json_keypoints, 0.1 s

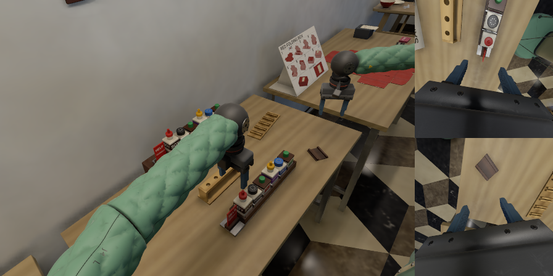R 625 -359 183, 0 0 -100, 77 64 0, 70. L 597 201 233, 0 0 -100, -99 -17 0, 70. Camera 216 522 807, 64 -42 -64, -60 -79 -9
{"right": {"points": [625.5, -359.0, 302.6, 590.8, -387.6, 182.7, 659.9, -330.7, 182.5]}, "left": {"points": [597.0, 200.8, 353.3, 552.5, 193.2, 233.4, 640.8, 208.4, 233.1]}}

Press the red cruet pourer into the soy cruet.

{"done": true}
